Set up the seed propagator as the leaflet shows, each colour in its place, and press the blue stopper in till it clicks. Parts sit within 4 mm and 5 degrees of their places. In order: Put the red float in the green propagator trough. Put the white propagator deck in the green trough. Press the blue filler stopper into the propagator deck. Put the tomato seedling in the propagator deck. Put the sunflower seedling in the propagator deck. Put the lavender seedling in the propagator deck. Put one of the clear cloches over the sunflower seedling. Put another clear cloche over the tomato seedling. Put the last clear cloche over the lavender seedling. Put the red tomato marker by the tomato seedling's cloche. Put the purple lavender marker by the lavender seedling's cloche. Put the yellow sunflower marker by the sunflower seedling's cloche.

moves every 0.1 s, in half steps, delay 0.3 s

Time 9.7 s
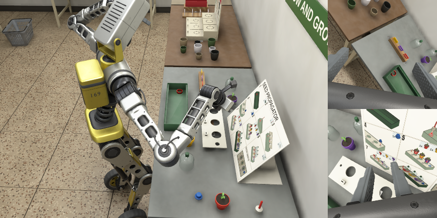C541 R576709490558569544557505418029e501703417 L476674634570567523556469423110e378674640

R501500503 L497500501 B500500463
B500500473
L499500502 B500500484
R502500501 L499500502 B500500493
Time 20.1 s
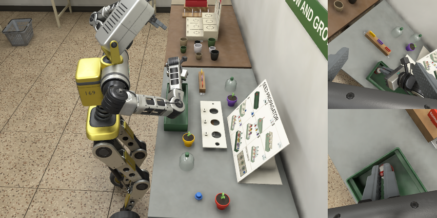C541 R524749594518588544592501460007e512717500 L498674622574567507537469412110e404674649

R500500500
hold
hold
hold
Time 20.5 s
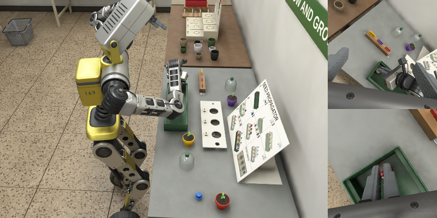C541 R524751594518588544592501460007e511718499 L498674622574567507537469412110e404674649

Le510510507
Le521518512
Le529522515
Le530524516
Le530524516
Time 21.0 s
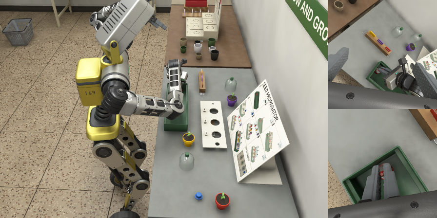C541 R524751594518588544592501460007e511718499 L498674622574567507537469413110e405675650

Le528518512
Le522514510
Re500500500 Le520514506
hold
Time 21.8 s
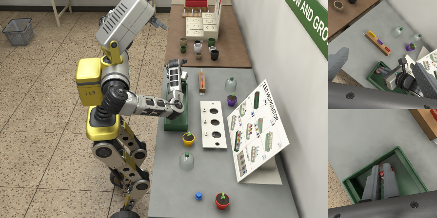C541 R524751594518588544592501460007e511718499 L498674622574567507537468412110e415683654

hold
hold
hold
R499498497
R499490494
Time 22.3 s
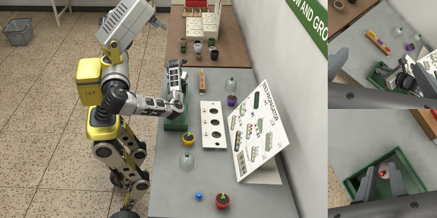C541 R524751594518588544592501460022e511718499 L498674622574567507537469412110e415683654

R495480487
R488466475
R479456459499502502500
R469454438499510502500e510506463
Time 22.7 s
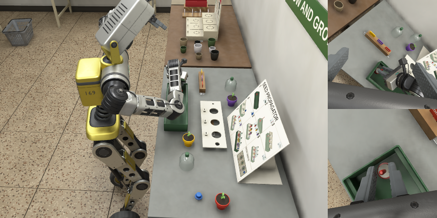C541 R524750593518588544592501460022e512718499 L498674622574567507537469412110e415683654

R461462421499520502503
R455476412499526502500
R455488409499528502500e510504449
R460496406496530502500e523480441
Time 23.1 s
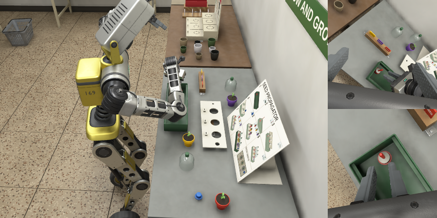C541 R519742585519588543590501457022e514718493 L498674622574567507537468412110e415683654

R468500401496530502504e530460434
R481502396498530503500e530450424
R495504393498530503500e522450416
R506504394498530503500e506472412
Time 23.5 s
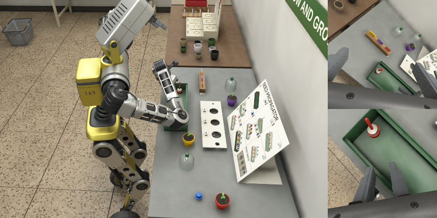C541 R510738565527589538580502440025e517718481 L498674622574567507537468412110e415683654

R517502396498530503503e495478407
R530502397497530505500e486480402
R543504401498530503500e474482398
R549504405498530503500
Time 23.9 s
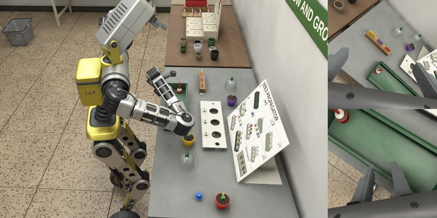C541 R508738542533589530564502423029e520709463 L498674622574567507537468412110e415683654

R551502406498528503503
R549502405499528502500
R546502403499526502500
R540502401499526502500
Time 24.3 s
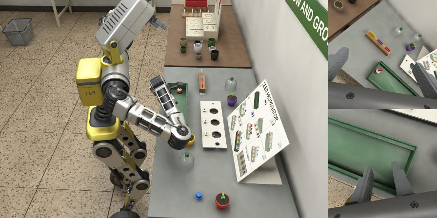C541 R517739518537591520543503410035e512704435 L498674622574567507537468412110e415683654

R534500400497526501503
R528500398497526501500
R523500397499526502500
R521500396499526502500
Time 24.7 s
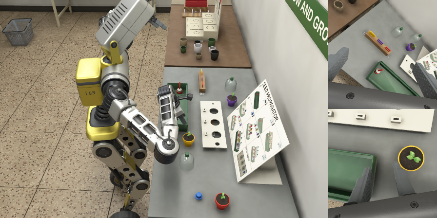C541 R526739499539591513526503404035e501701420 L498674622574567507537468412110e415683654

R520498395498528503503
R521498396498528503500
R526500400499528502500
R531500400499528502500
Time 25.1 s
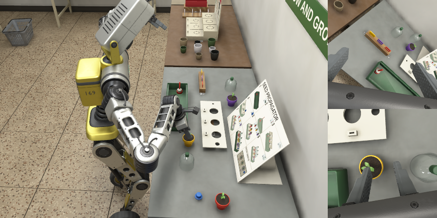C541 R531739476539592505507502400038e484693406 L498674622574567507537468412110e415683654

R532500406499526502503
R529500418497522501500
R522500435497518501500
R515500457500512500500
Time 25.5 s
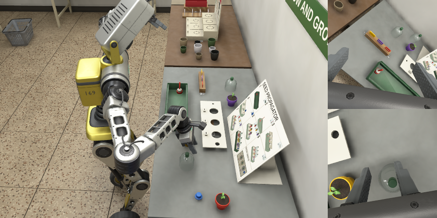C541 R537739451537593495483501401044e468684400 L498674622574567507537468412110e415683654

R508500477500508500500
R504500491
hold
hold
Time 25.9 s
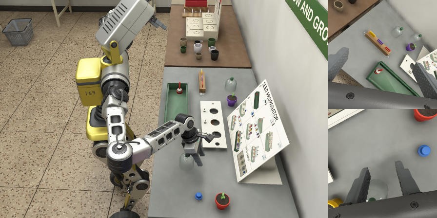C541 R541739438536593490471501404044e465682399 L498674622574567507537469412110e415683654

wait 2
L506500499
L512498496499502502500
L519496496499504502500
L528496495497504501500
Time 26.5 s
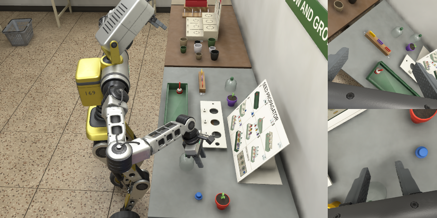C541 R541739438536593489470500404044e465683399 L498674622574567507537469412110e415683654

L534496492496506502500
L543498490498508503500
L551500486498508503500
L558502481497508505500
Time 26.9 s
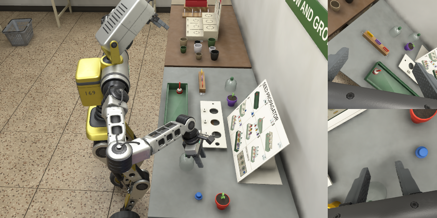C541 R541739438536593489470500404044e465683399 L503674621574568504535468412110e420682655

L564504476496508507500
L569510472496508507500
L574514465497508508500e580486496
L579520457498510511500
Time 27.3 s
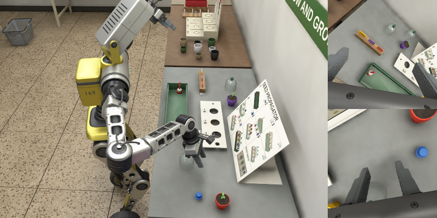C541 R541739438536593489470500404044e465683399 L513673618571570498531467411110e432679657

L582526449498510511500
L582538442498510511500
L582544435501510510500
L581550427502510511500
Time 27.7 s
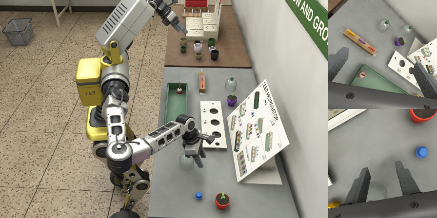C541 R541739438536593489470500404044e465683399 L530676610566575492527466410110e451676656

L576558419504508512500
L571564413504508512500
L564570405505510511500
L557572401508510510500
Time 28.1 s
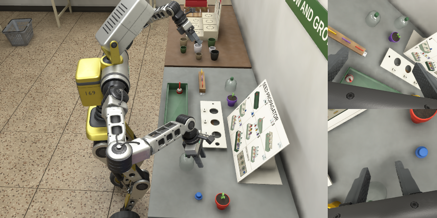C541 R541739438536593489470500404044e465683399 L548686595558581487523469408110e472675649

L546576399509510508500
L536576396509510508500
L527576395510510507500
L520572395511512505500
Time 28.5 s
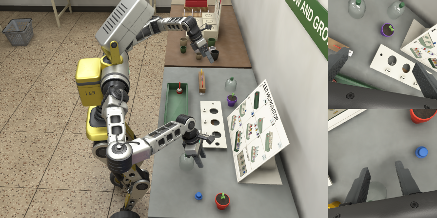C541 R541739438536593489470500404044e465683399 L562701575549586487519475405110e492678634

L511570397511512502500
L504566401511510502500
L498562407511510502500
L494554412510512499500
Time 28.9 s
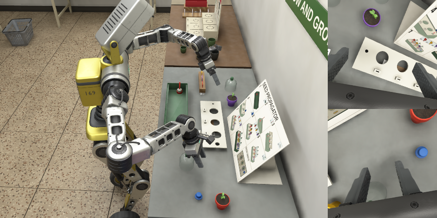C541 R541739438536593489470500404044e465683399 L568718552543590491512484402110e505683616

L490548418508510498500
L485540425507510497500
L484534434507508497500
L486530442507508497500e500518450
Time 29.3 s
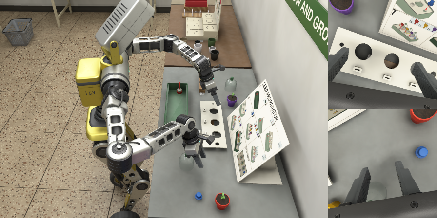C541 R541739438536593489470500404044e465683399 L568732531541591495504492400110e511687597

L486524452504508498500e500516457
L488518461503506499500e498512467
L491514470501504498500
L493508481501502498500
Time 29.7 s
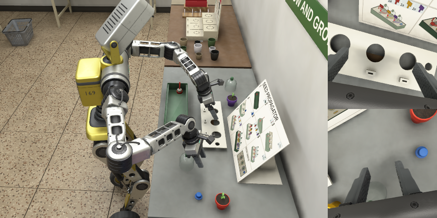C541 R541739438536593489470500404044e465683399 L564740516543590497498498400110e512691584

L497504491
hold
hold
L500508500500500500489
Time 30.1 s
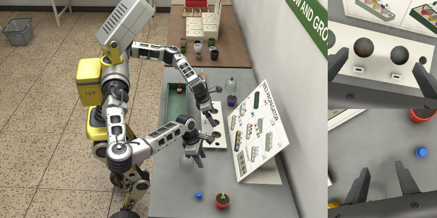C541 R541739438536593489470500404044e465683399 L562743509544590497495500400110e511693578

L500518500500500500460
L503536499500500500460
L507550500500500500489
L513556499
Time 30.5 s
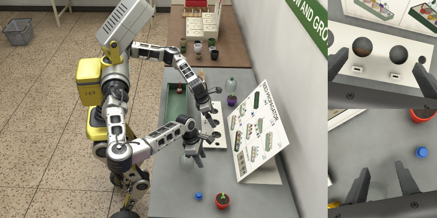C541 R541739438536593489470500404044e465683399 L562744509544590497495500400108e511693577

L518554498
L518544498
L516532498
L512522501
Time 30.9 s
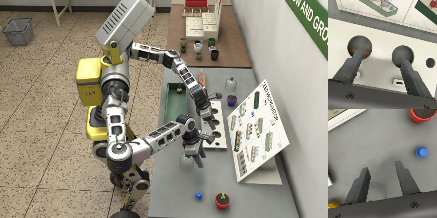C541 R541739438536593489470500404044e465683399 L564753509544590497495500400066e510698576

L507516500
hold
L500502500
L500500500500500500468
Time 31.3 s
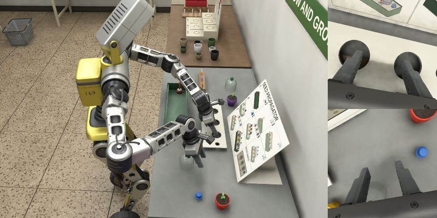C541 R541739438536593489470500404044e465683399 L567761508543590497495500400066e509702573

hold
hold
hold
L500498500
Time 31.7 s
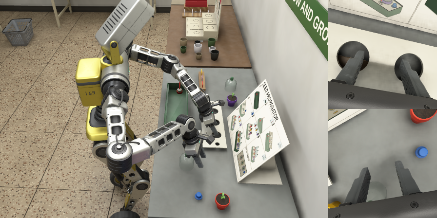C541 R541739438536593489470500404044e465683399 L568762508544590497494500400045e509702572

L500490500
L500478500
L495458504
L489440509
L471428522
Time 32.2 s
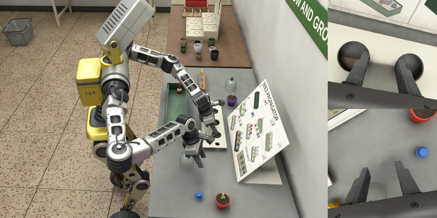C541 R541739438536593489470500404044e465683399 L567761508543590497494500400043e509701573

L453428534
L435448546
L423470554502500501490
L417486560e492492577
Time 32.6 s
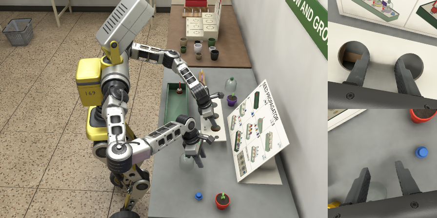C541 R541739438536593489470500404044e465683399 L564750511544590497494500400042e511697578

L414494560
L414500560
L414502560
L415500558
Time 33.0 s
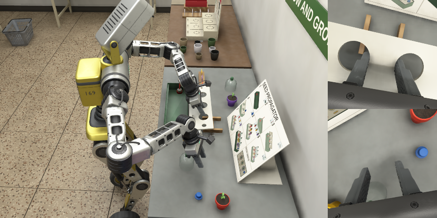C541 R541739438536593489471500404044e465682399 L546741524544590497494499400042e510694598

L419500556
L432506548
L449512536
L469518520
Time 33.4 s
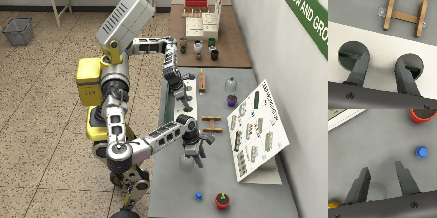C541 R541739438536593489470500404044e465683399 L530741535544590497494500400042e507694609

L487518508
L496512502
hold
hold
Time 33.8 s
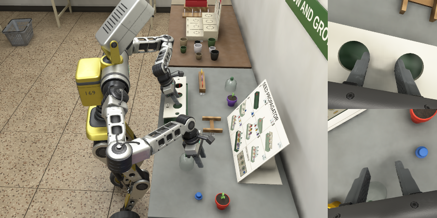C541 R541739438536593489470500404044e465683399 L519743543544590497494500400042e503696616

hold
L500490500
L500480500
L500474500501502506500
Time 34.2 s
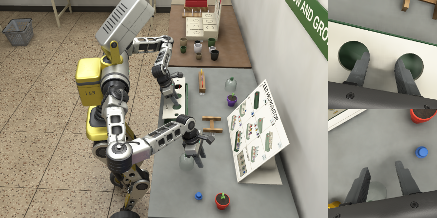C541 R541739438536593489470500404044e465683399 L518745544544590497494500400042e503697617

L498476499502502511500
L497494501503500517500
L497512501502498518500
L498522499501500513500
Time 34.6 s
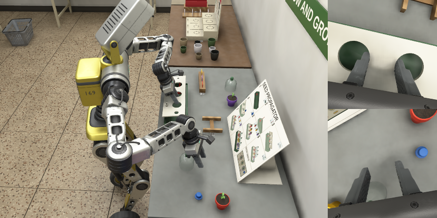C541 R541739438536593489470500404044e465683399 L518741544541591497494500400042e503695617

L500522500
L500514500
hold
hold
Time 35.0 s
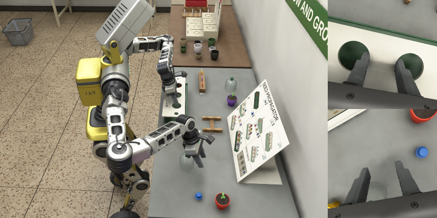C541 R541739438536593489470500404044e465683399 L518744543531595499494501400042e503695616

hold
L502500501
L504502501
L509504501
L510504499
L510504499500498500500
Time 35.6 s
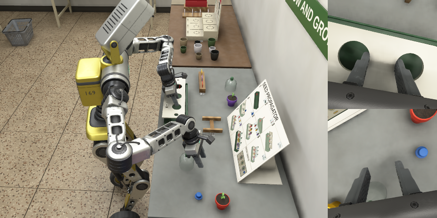C541 R541739438536593489470500404044e465683399 L518745543531595499494501400042e503696616

L508506498
L506506499
L502508501
L502510501
